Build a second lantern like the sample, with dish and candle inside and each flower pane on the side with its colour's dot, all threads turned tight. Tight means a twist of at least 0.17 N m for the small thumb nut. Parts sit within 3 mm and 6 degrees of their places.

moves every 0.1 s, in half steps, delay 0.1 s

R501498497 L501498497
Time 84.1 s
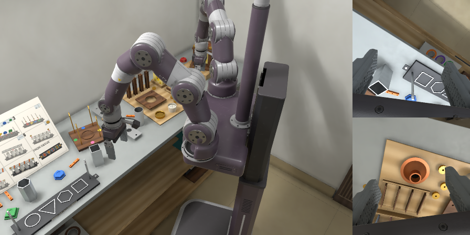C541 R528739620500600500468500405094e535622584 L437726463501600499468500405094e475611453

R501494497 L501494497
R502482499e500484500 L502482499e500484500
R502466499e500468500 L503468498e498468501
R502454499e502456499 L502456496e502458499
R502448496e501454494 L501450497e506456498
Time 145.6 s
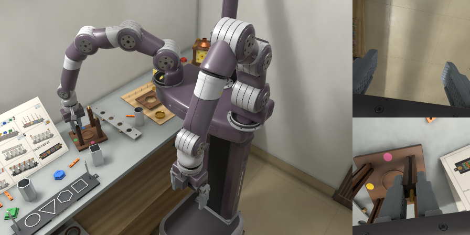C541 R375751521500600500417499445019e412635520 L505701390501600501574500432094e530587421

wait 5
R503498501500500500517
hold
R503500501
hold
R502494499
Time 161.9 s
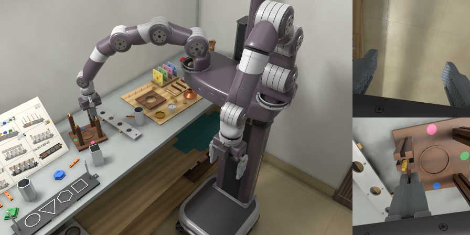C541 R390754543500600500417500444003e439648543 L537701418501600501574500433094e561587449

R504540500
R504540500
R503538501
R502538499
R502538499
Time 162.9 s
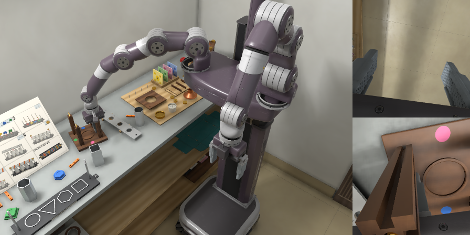C541 R390773543500600500417500444003e440666543 L537701417501600501574500433094e561587449

R503500501500502500500
hold
hold
R503498501
hold
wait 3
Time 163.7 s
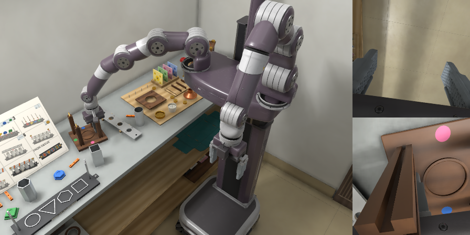C541 R390773543500600500416500445003e440666543 L537701417501600501574500433094e561587449

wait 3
R503498501500500500513
hold
R502498499
R502488499
R502472499
R504446500
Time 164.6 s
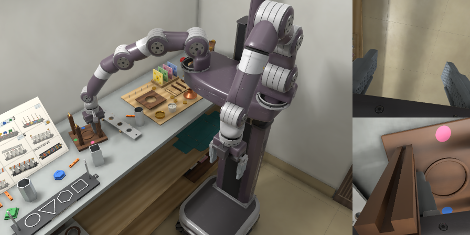C541 R390771543500600500416500445016e440663543 L537701418501600501574500433094e561587449

R504418500
R503400501
R503392501
R507390505
R518396514499498498500
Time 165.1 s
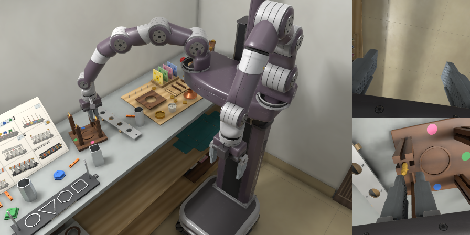C541 R391748543499600500416499445016e441638544 L537701417501600501574500433094e561587449

R540420536
R567460565501496497500
R583486582
R587496587501496497500
R586498585501494497500
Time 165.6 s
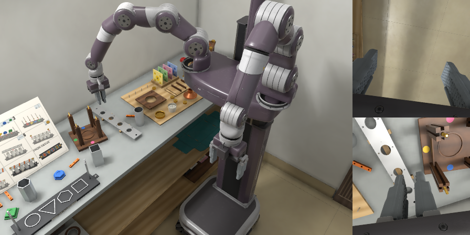C541 R406734558499600500418499443016e449620554 L537701418501600501574500433094e561587449

R588498584
R588498584502496499500
R588498584502494499500
R586498585
R586498585502496499500
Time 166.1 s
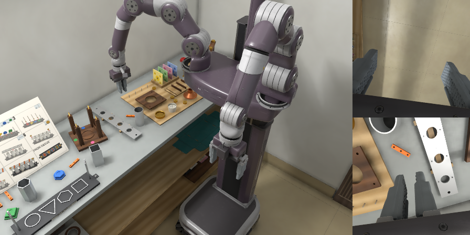C541 R429734581499600500421499439016e459614571 L537701417501600501574500433094e561587449

R588498584502494499500
R589498586
R586498585501496497500
R586498585501496497500
R587498587502496499500
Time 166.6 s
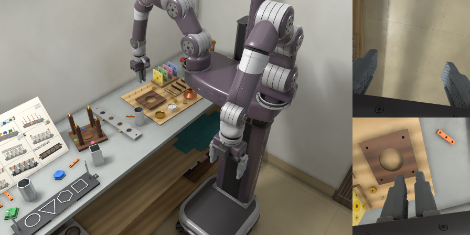C541 R452734605500600499424499436016e473613588 L537701418501600501574500433094e561587449

R585498583502496499500
R585498583502494499500
R586498585
R582500580501496497500
R574500573503496496500
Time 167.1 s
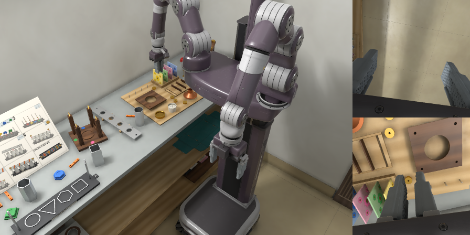C541 R475734628499600499426499433016e490614602 L537701418501600501574500433094e561587449

R558498559504496498500
R543498541
R527498523
R512498510
hold
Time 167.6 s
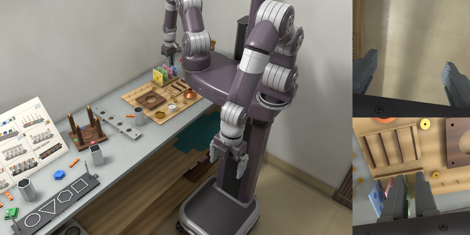C541 R487734640500600500428500431016e497616606 L537701418501600501574500433094e561587449

hold
hold
hold
hold
R500498496
hold
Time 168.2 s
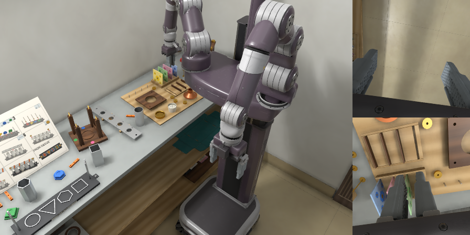C541 R487734640500600500428500431016e497616606 L537701418501600500574500433094e561587449

hold
hold
B498505500
B494516501
B489526502
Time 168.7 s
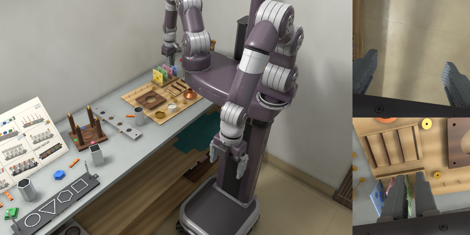C541 R487735639500600500428500431016e500616605 L538701417501600500574499433094e565587447

B489526503
B493518502
hold
hold
hold
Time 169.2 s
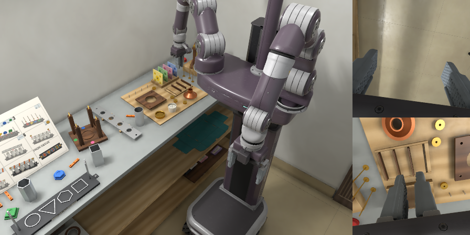C541 R499733634499600501428500430016e507616602 L551701413500600501575500434094e573587445

hold
hold
hold
hold
hold
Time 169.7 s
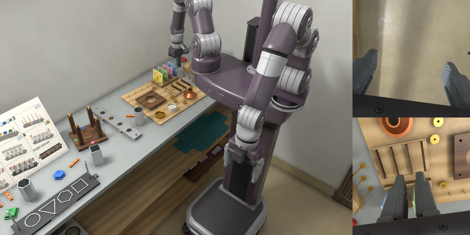C541 R497734635500600500428500430016e507616602 L549701413501600501575500434094e573587445

hold
R497504499500500500503
R502520499
R504542498
R502570499
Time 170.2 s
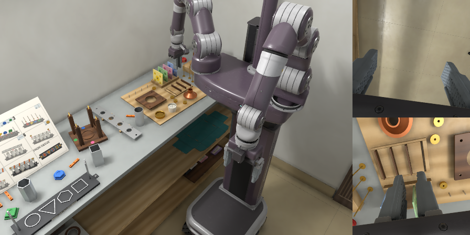C541 R497738635500600500428500430019e507620604 L548701414501600501575500434094e573587445

R498590501
R498592501
R500580500
R502558499
R502536499
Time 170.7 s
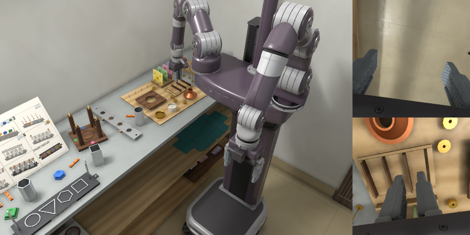C541 R496761636500600499428500430019e505640609 L548701414501600501575500434094e573587445

R500516500
hold
hold
R501498497
R502500499
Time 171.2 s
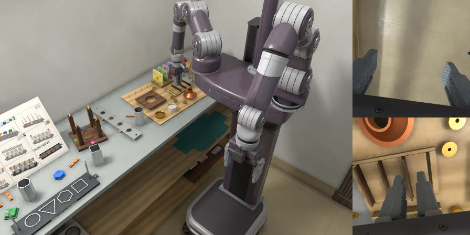C541 R496764636500600500428500430019e505643609 L548701414501600501575500434094e573587445

R502512508
R502526517
R501536515
R501538511
R502532504
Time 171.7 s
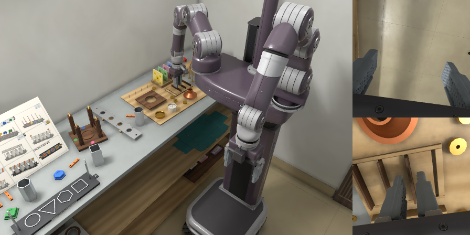C541 R496771639500600500428500430019e505651611 L548701414501600501575500434094e573587445

R500522500
R501510497
hold
hold
hold
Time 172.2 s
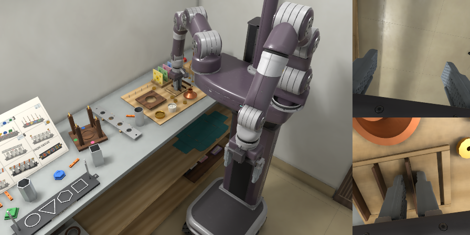C541 R496775639500600500428500430019e505655611 L548701414501600501575500434094e573587445

R500498500500500500481
hold
R501498497
hold
hold
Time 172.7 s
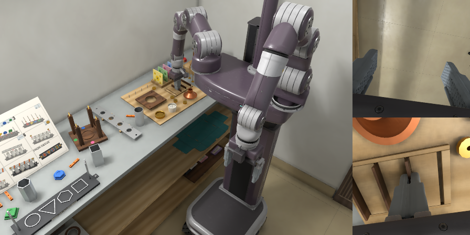C541 R496775639500600500428500430003e505655611 L548701414501600501575500434094e573587445

hold
R502496499
R502482499
R501462497
R501434497
R500410500
R500398500
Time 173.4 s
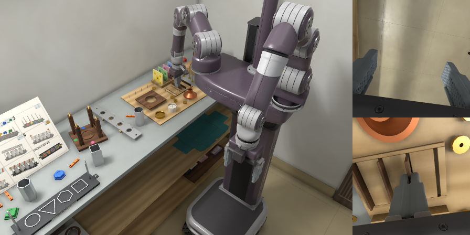C541 R496765639500600501428500430003e505642610 L548701414501600500575500434094e573587445

R501392497
R500388496
R494394492497504499500
R469420468497518499500
R443448441497530499500
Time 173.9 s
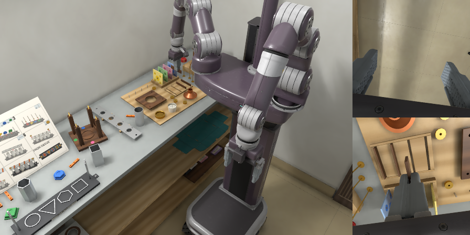C541 R495736638500600501426501433003e505618602 L548701414501600500575500434094e573587445

R424472426500540500500
R416490418498544501500
R415496417498544501500
R416496414498546501500
R416498414499546503500
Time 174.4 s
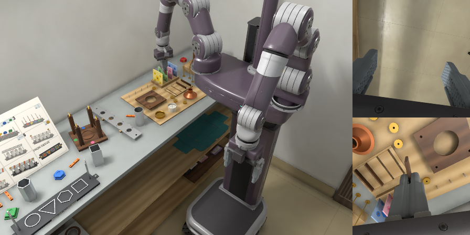C541 R473731617501600501406502466003e490612589 L548701414501600500575500434094e573587445

R417496416499546503500
R417496416499546503500
R414498415499546503500
R414498413499546503500
R414496415499546503500
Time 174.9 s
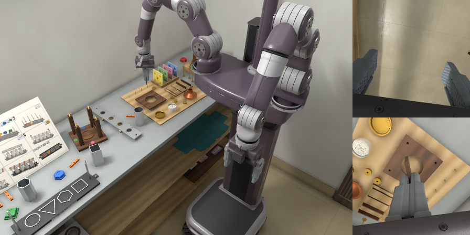C541 R449731594501600501401501510003e475612573 L548701414501600500575500434094e573587445

R417496416496546502500
R415496417497546504500
R415496417499546503500
R414496415499546503500
R414496415499546503500
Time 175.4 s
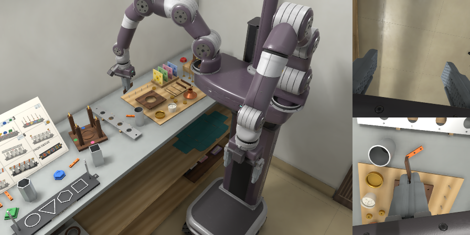C541 R426730571501600501414500552003e463617557 L548701414501600500575500434094e573587445

R418496417499544503500
R422496422499542503500
R432496433499538503500
R451498448499528503500
R467498465498518501500
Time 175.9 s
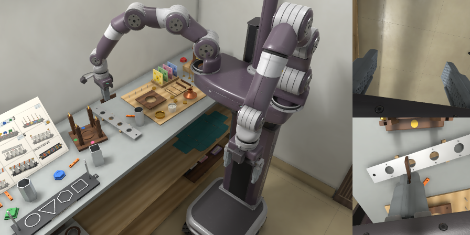C541 R405729551501600501440500580003e455625546 L548701413501600501575500434094e573587445

R482496482498510501500
hold
hold
hold
hold
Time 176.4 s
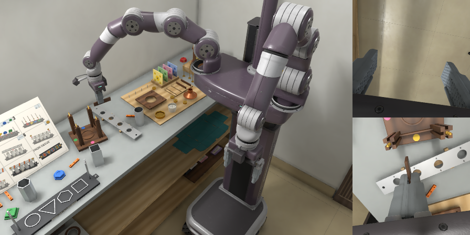C541 R401729548500600500445500584003e454627544 L548701414501600501575500434094e573587445

hold
hold
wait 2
B503499500
B514494500
R502498499 B528487500
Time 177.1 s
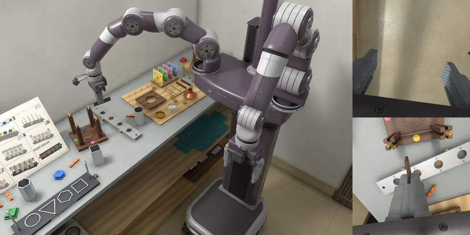C541 R400729547500600500445500583003e452627543 L547701413500600500575500434094e570587444

B539481500
B547478501
B550477501
B546479500
B539482500
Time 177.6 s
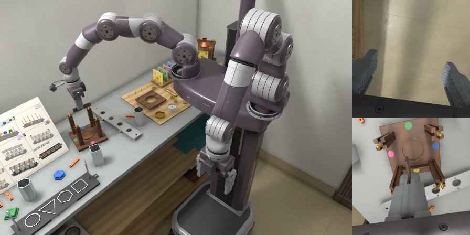C541 R373730535501600500445500583003e427627532 L520701401502600501575499434094e545587433

B526488500
B512494500
hold
hold
hold
